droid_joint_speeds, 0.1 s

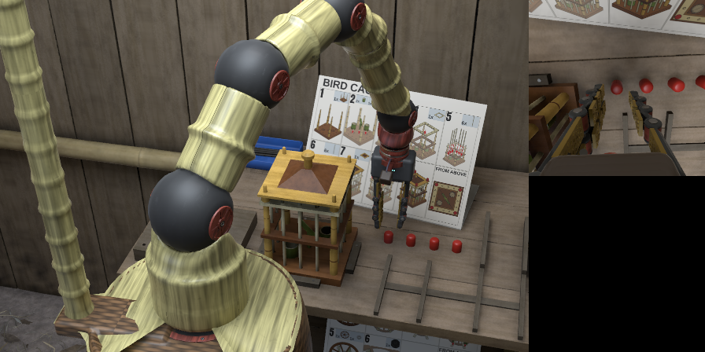R joints 24 47 26 75 0 32 -21, 616 -264 71, -2 1 -100, -7 -100 -1, 36. Torso joints 374. Base. Camera -889 -359 1261, 79 20 -58, 22 -97 -4

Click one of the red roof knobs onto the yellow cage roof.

[0.00, -0.02, 0.05, 0.03, 0.02, -0.14, -0.03, 0.73, 0.000, 0.000, 0.000, 0.00]
